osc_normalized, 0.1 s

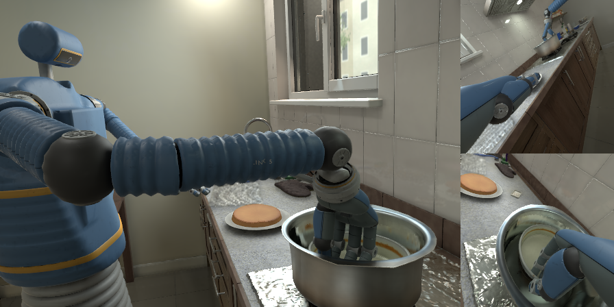R 749 -482 999, -18 -5 -98, 76 63 -17, 9, tips 27 53 199, 37 89 199, 8 87 199, -21 97 192. L 365 361 924, 21 -17 -96, -74 62 -27, 46, tips 92 -165 119, 47 -229 154, 7 -245 162, -30 -226 162. Camera 468 -1163 1400, 10 98 -16, 99 -11 -7

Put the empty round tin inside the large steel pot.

[0.001, 0.001, 0.026, -0.006, 0.001, 0.003, 0.66, 0.000, 0.000, 0.000, 0.000, 0.008, -0.002, -0.003, 0.013, 0.003, 0.000, 0.000, 0.000, 0.000, 0.000, 0.000, 0.000, 0.000, 0.000, 0.40, 0.000, 0.000, 0.000, 0.000, 0.000, 0.000, 0.000, 0.000, 0.000, 0.000, 0.000, 0.000]
